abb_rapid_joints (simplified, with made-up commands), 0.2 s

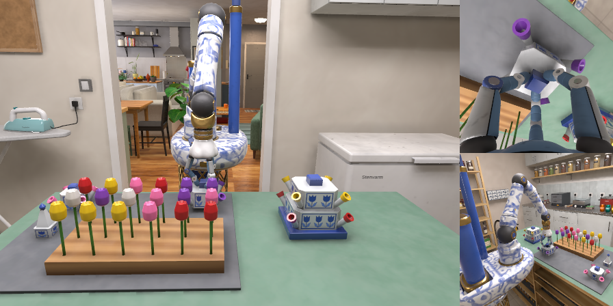R joints -22 26 -18 127 17 29 -100, 420 36 93, 0 0 -100, 0 100 0, 27, tips 0 -20 145, 20 10 145, -20 10 146. Torso joints 584. Base. Camera 1293 88 452, -96 3 -28, 3 100 1
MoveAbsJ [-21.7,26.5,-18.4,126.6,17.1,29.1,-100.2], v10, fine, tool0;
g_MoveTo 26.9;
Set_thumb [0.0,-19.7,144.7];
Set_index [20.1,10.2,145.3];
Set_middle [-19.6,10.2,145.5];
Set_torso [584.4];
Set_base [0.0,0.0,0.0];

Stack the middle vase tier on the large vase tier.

MoveAbsJ [-25.0,24.3,-19.9,124.8,15.0,33.0,-96.1], v150, fine, tool0;
g_MoveTo 12.2;
Set_thumb [0.0,1.2,132.7];
Set_index [-9.9,-4.9,125.3];
Set_middle [10.4,-5.8,124.5];
Set_base [-0.1,0.0,0.0];
